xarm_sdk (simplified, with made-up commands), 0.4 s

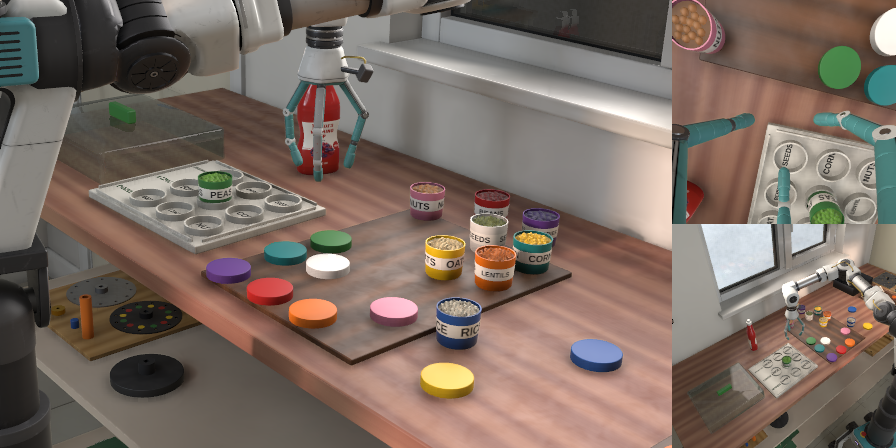R 353 -606 1034, 0 0 -100, 4 100 0, 82, tips 0 -47 199, 41 24 200, -41 24 200. Base. Camera -1166 133 1603, 83 -42 -37, -44 -90 2
arm.set_servo_cartesian([353.3, -606.4, 1033.8, 179.9, 0.0, 178.0])
arm.set_gripper_position(398)
arm.move_thumb(0.0, -46.9, 199.4)
arm.move_index(40.9, 23.9, 199.9)
arm.move_middle(-41.2, 23.9, 199.9)
base.move(0.0, 0.0, 0.0)

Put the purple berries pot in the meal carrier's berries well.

arm.set_servo_cartesian([284.1, -694.2, 1030.6, 179.8, 0.0, 178.5])
arm.set_gripper_position(400)
arm.move_thumb(0.0, -47.1, 199.4)
arm.move_index(41.2, 24.0, 200.0)
arm.move_middle(-41.5, 24.0, 199.9)
base.move(-0.1, -0.2, 0.0)
